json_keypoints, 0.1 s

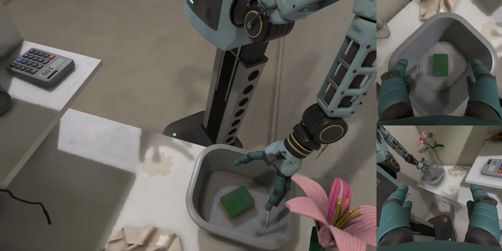R 346 -115 439, 2 92 -39, 92 -17 -34, 112, tips 19 -66 131, 19 66 131, -19 66 131, -19 -66 131. L 219 504 177, 48 0 -88, 0 -100 0, 112, tips 19 66 131, 19 -66 131, -19 -66 131, -19 66 131. Camera 521 614 749, -32 -49 -81, -88 48 6
{"right": {"points": [342.7, -225.1, 485.3, 284.7, -103.5, 461.3, 406.5, -125.7, 416.3], "thumb": [18.6, -65.8, 131.2], "index": [18.6, 65.7, 131.2], "middle": [-18.6, 65.7, 131.2], "ring": [-18.6, -65.7, 131.2]}, "left": {"points": [161.6, 503.5, 282.5, 218.7, 437.8, 176.9, 218.9, 569.5, 177.1], "thumb": [18.6, 66.3, 131.0], "index": [18.6, -66.5, 130.9], "middle": [-18.6, -66.3, 131.0], "ring": [-18.6, 66.2, 131.1]}}

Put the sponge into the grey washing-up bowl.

{"done": true}
